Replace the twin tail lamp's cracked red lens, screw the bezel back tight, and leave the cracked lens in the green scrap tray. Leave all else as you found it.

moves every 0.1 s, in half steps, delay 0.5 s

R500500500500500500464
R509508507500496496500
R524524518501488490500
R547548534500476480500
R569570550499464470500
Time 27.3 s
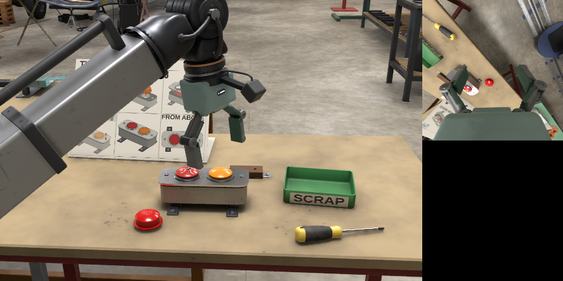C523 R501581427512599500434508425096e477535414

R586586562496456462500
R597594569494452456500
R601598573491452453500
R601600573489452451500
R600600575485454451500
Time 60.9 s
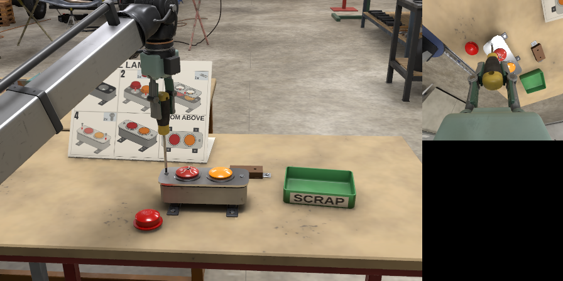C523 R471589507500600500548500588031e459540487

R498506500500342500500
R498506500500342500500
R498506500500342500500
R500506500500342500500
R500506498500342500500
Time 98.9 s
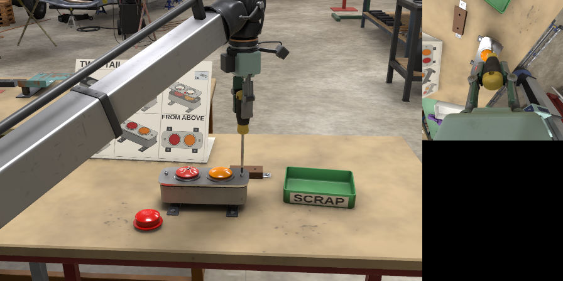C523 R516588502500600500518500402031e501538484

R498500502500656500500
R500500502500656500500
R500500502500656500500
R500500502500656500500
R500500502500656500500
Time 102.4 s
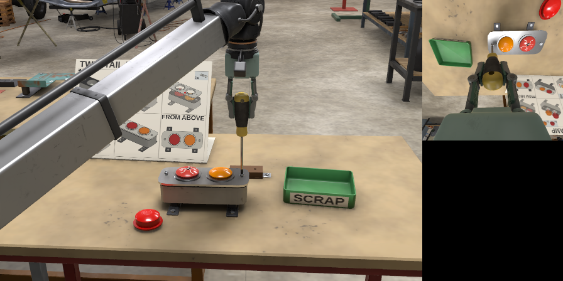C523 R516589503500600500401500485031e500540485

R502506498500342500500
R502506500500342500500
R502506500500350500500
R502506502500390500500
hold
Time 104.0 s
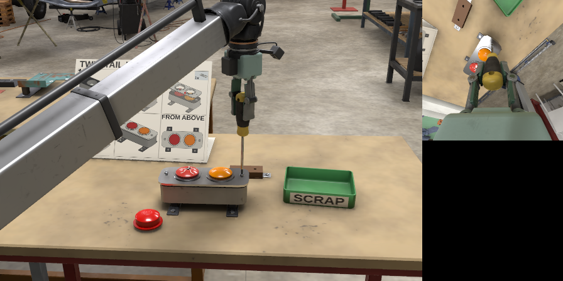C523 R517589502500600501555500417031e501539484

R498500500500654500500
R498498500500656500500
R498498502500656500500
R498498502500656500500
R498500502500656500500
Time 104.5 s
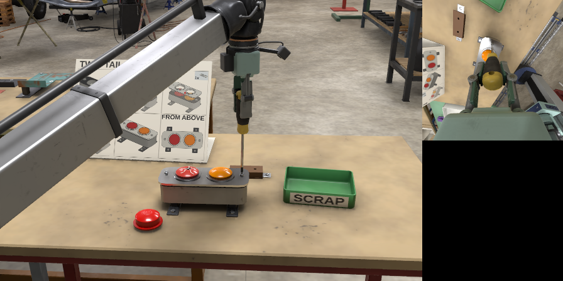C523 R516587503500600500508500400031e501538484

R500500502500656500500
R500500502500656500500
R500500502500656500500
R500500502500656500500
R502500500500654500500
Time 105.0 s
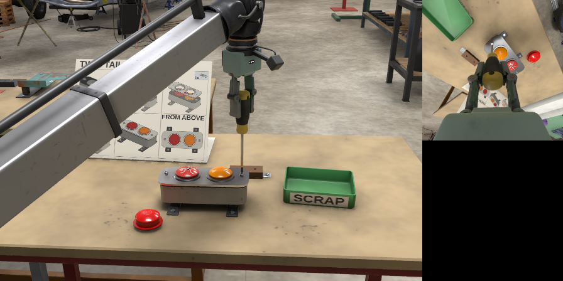C523 R516587503500600500416500446031e500538485

R502500500500654500500
R502500500500656500500
R502500500502656500500
R502498500502656500500
R502498500500656500500
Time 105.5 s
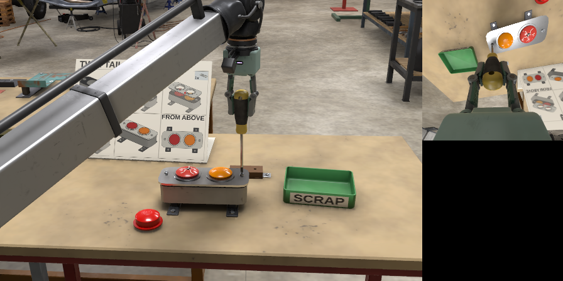C523 R516587503500600500414500550031e500538485

R502498500500656500500
R502500500500656500500
R502502500500648500500
R500508498500608500500
R500514500500552500500
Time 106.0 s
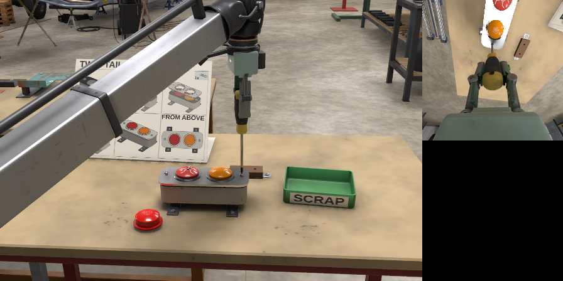C523 R516587503500600500504500600031e501538485

R500514500500474500500
R500508500500410500500
R498506502500368500500
R498506502500350500500
R498506502500344500500
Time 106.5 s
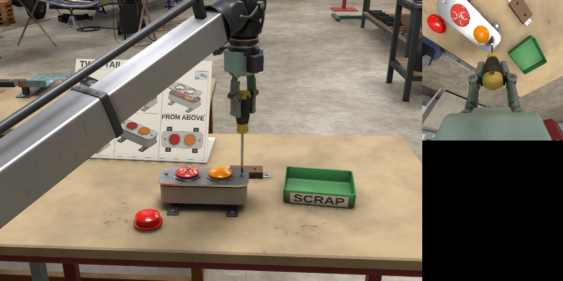C523 R517588503500600500585500553031e501539485

R498506500500342500500
R498506500500342500500
R498506500500342500500
R498506500500342500500
R498506500498342500500
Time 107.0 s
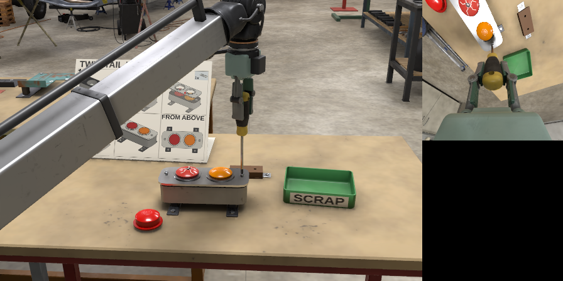C523 R516589503500600500534500594031e501539485

R500506500498342500500
R500506500498342500500
R500506498500342500500
R500506498500342500500
R500506498500342500500
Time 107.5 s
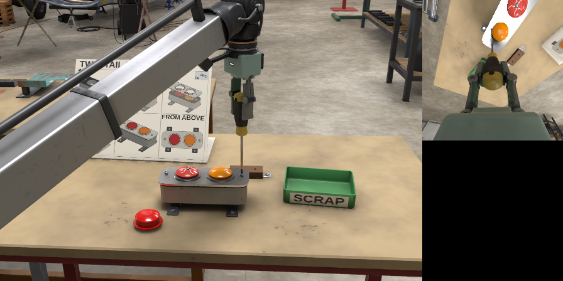C523 R516589503500600500432500574031e500539485

R502506498500342500500
R502506500500342500500
R502506500500342500500
R502506500500342500500
R502506500500342500500
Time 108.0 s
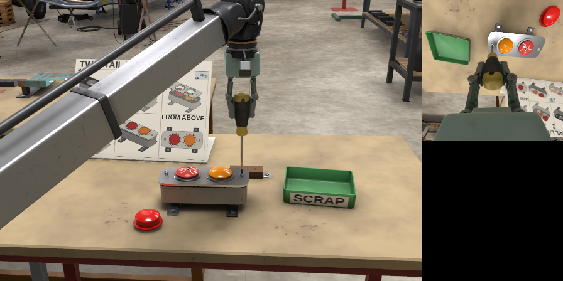C523 R516589503500600500403500474031e500539485

R502506500500342500500
R502506502500350500500
R502506502500392500500
R500506502500438500500
hold
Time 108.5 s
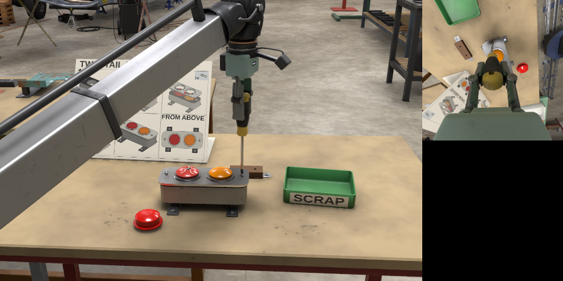C523 R516589502500600500478500402031e501539484

R500506500
hold
hold
R500498500
R500490502500508500500
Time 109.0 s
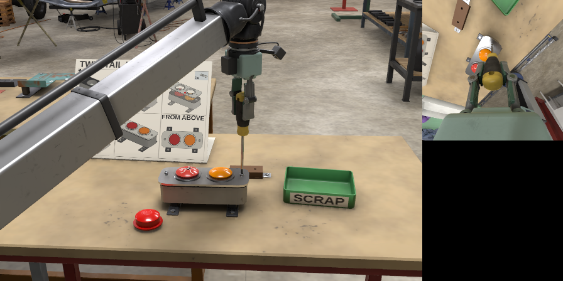C523 R517589502500600500554500416031e501539485

R500488502500548500500
R498490500500594500500
R498496498500632500500
R498500500500648500500
R498498500500654500500
R498498502500656500500
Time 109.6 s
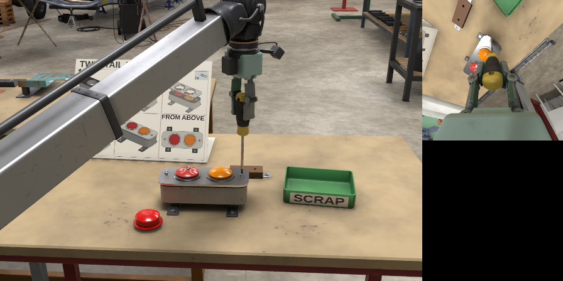C523 R517588503500600500554500416031e501538485

R498498502500656500500
R498500502500656500500
R500500500500654500500
R500500500500656500500
R500500500500656500500
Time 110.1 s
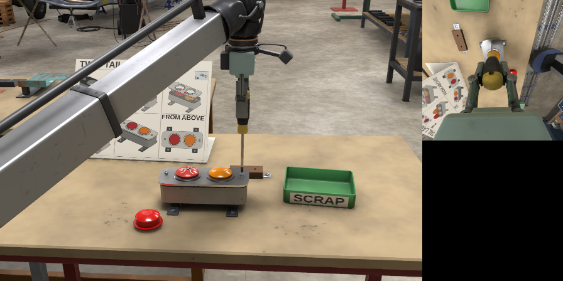C523 R516587503500600500466500406031e500538485

R500500502500656500500
R500500502500656500500
R502500502500656500500
R502500502502656500500
R502500502502654500500
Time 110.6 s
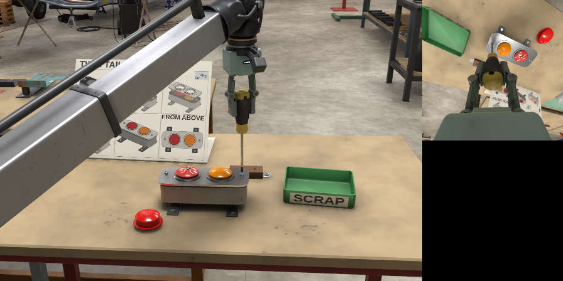C523 R516587503500600500401500487031e500538485

R502498500502654500500
R502498500500656500500
R502498500500656502500
R502500500500656500500
R502500498500656500500
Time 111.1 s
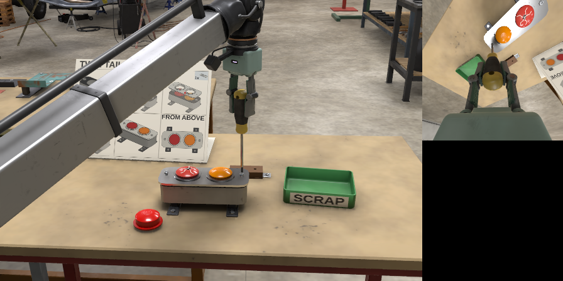C523 R516587503500600500443500582031e501538485

R500502498500648500500
R500508498500608500500
R500514500500552500500
R500514500500474500500
R500508502500410500500
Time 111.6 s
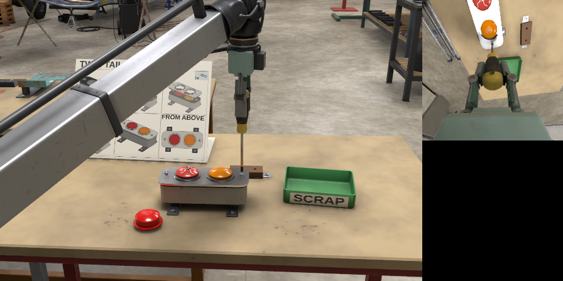C523 R517587503500600500546500589031e501538485

R498506502500368500500
R498506502500350500500
R498506502500344500500
R498506500500344500500
R498506500500342500500
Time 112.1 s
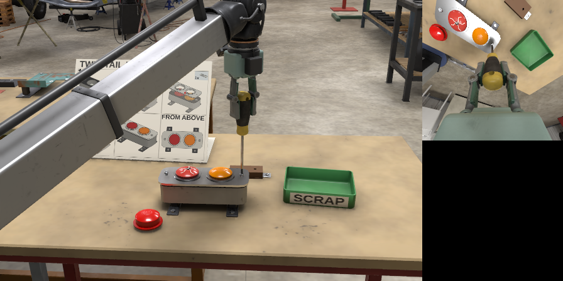C523 R517589503500600500581500559031e501539485

R498506500500342500500
R498506500500342500500
R498506500498342500500
R500506500498342500500
R500506500498342500500
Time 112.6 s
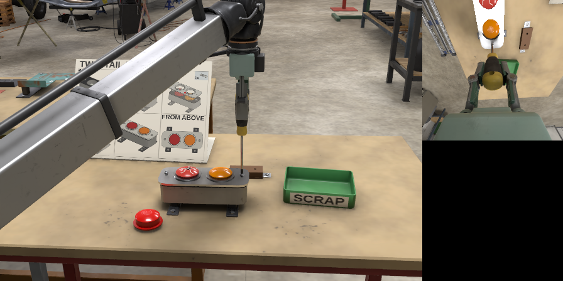C523 R516589503500600500492500600031e501539485

R500506498500342500500
R500506498500342500500
R500506498500342500500
R502506498498342500500
R502506498498342500500
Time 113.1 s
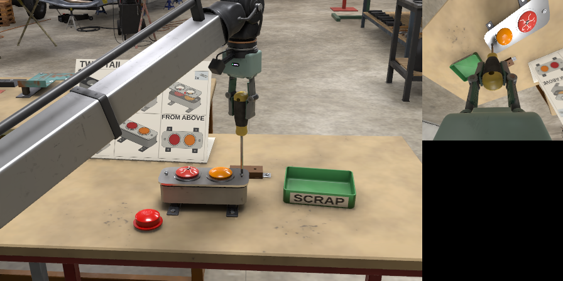C523 R516588503500600500408500538031e500539485

R502506500498342500500
R502506500500342500500
R502506500500342500500
R502506500500342500500
R502506500500350500500
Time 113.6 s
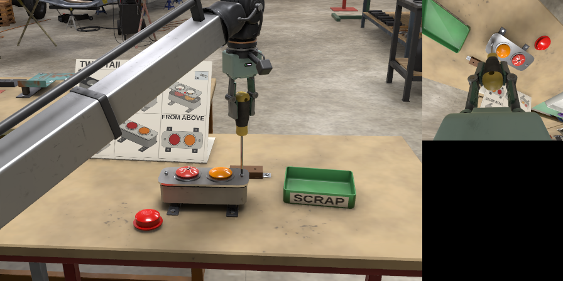C523 R516588503500600500423500436031e500539485

R502506502500392500500
R502506502500438500500
hold
hold
R500506500
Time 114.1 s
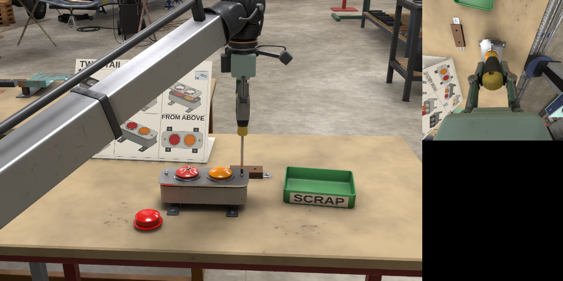C523 R516588502500600500522500402031e501539485

hold
R504496498500500498500
R509478493501502494500
R532480477504508484500
R563504448509516465500
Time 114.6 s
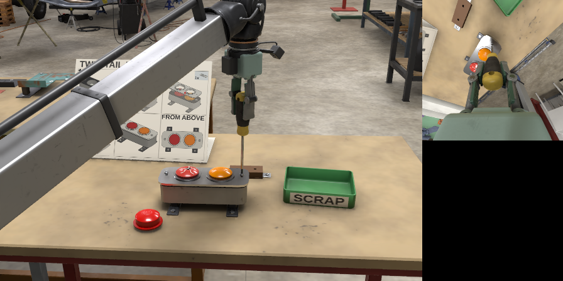C523 R517588502500600500556500417031e501539485

R591540425513524449500
R608566413516528440500
R616572407520528436500
R617574404522528436500
R617572404526528435500
R617572404528526437500
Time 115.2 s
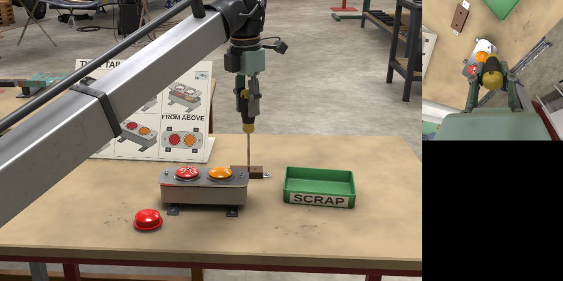C523 R523587498511599503551497414031e500540477

R608574411528522439500
R597582418527520447500
R571586439520514460500
R543588464514508475500
R511582485
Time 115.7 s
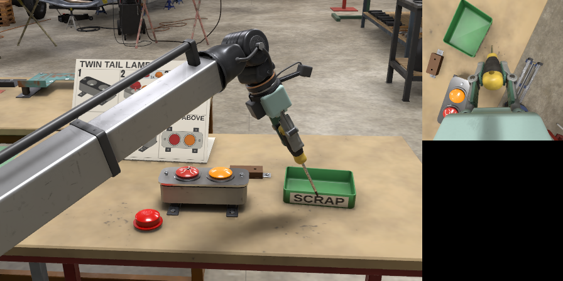C523 R546602479553584510530493405031e498563455

R487576493
R473570494
R469566493
R469566493
R475562494
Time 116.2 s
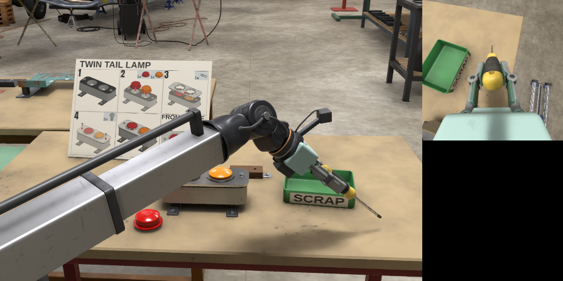C523 R562619466577563514518500402031e499588442

R480556498
R486546499
R490538499
R492534499
R494532499
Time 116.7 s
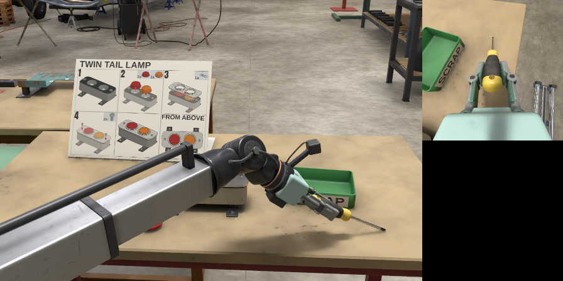C523 R557632465578561514518501402031e493600440

R496530498
R496524500
hold
R498508500498500504529
hold
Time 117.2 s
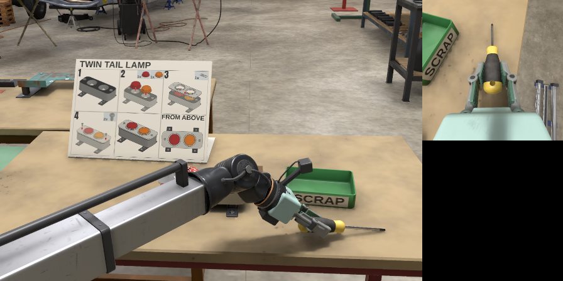C523 R554641464578561514517500401031e491607440

hold
hold
hold
hold
hold
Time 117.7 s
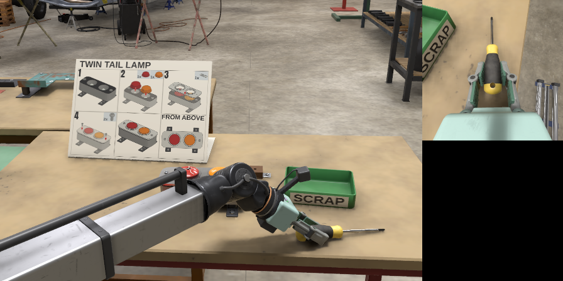C523 R554645464578561514517500401031e491610440

hold
R500478500
R498454502500500500536
R485420511500502500500
R466402523500504500500
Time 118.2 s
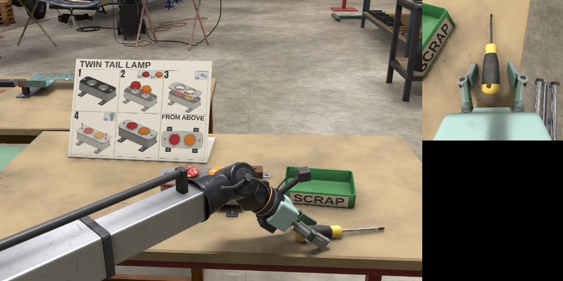C523 R554645464577562514517500401060e491609440

R436408544500508502500
R411426561500512504500
R391448577500514504500
R383460581500516504500
R379468582500516504500
R379470584500516504500
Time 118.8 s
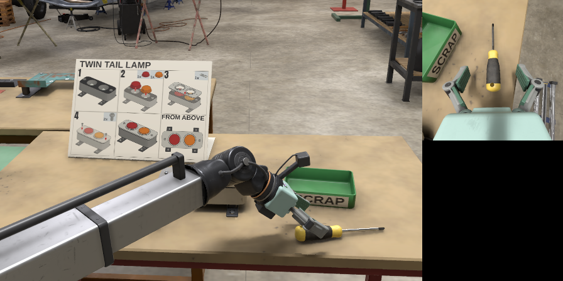C523 R551633466577563513516500401096e487597443

R379470584498516504500
R379470584498516504500
R379472584498514504500
R383474579500514504500
R398492570500512504500
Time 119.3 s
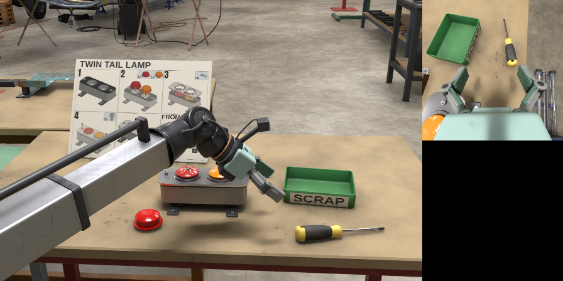C523 R529623482576565505506501400096e468588461

R417512556500512504500
R447530537
R472534521
R489526507
hold
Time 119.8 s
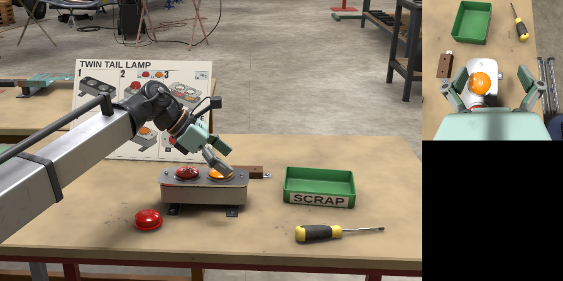C523 R504617498575567497496501400096e448582480

hold
hold
hold
hold
hold
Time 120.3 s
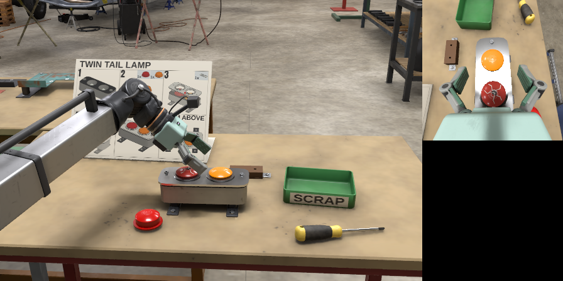C523 R495621505573568494491500400096e442586486

R502514500
R502526500
R500534500
R500532500
R498526500
R500522500
R500516500
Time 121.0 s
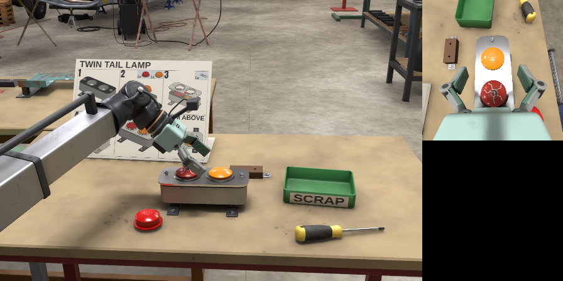C523 R495624505573568494491500400096e442588486

hold
hold
R500500500498500500460
R500500500498500500460
R500500500500500498460
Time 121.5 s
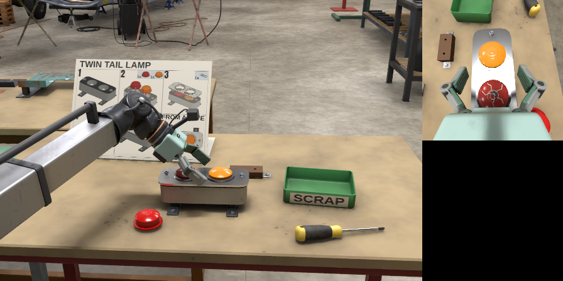C523 R495629505573568494491500400096e442593486

hold
R500500500500500500490
R500500500500500500490
R500500500500500500490
hold
hold
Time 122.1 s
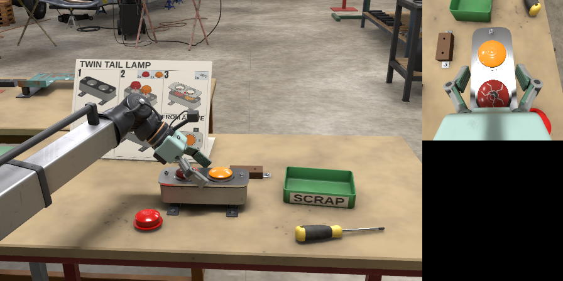C523 R495629505573568494491500400088e442593486

hold
hold
R500494500
R500488500
R500484500
R500482500
hold
R500490500
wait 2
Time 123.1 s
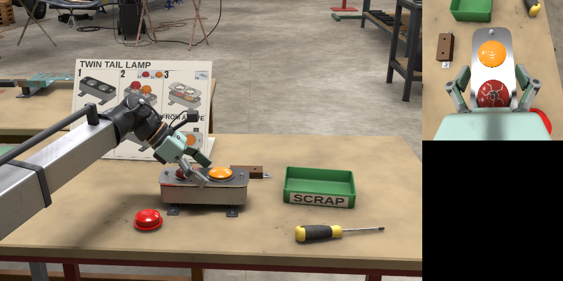C523 R495629505574567494491500400087e442592486

hold
hold
R498484500
R500468496
R508456477500496500500
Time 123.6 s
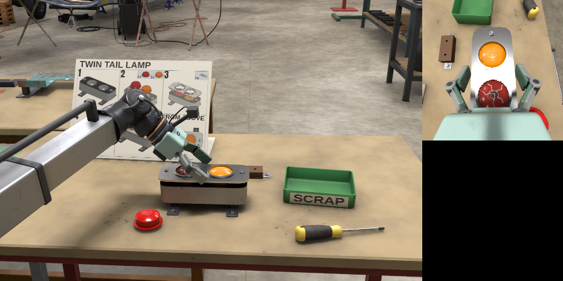C523 R495627505574567494491500400087e442591486

R517454450500492500500
R532464415500486500500
R541476386500482500500
R548486369500480500500
R547496365500478500500
R543522379500480500500
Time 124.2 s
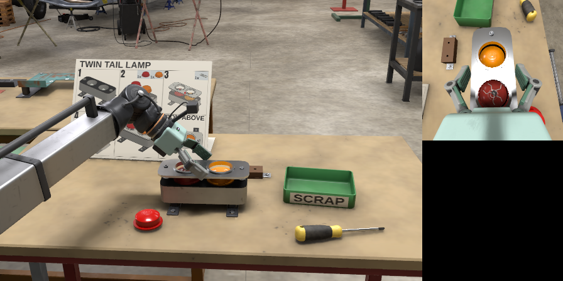C523 R496622503574567494492500400087e443586483

R535552400500484500500
R524580433
R513596463
R505600485
R502596496
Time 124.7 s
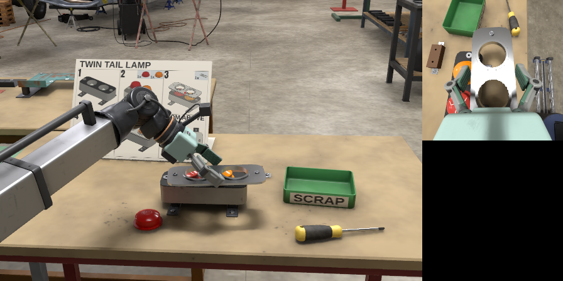C523 R504618480573568504506500400087e449584454

R500578498
R498560498500500500500
R498540500
R498528500
hold
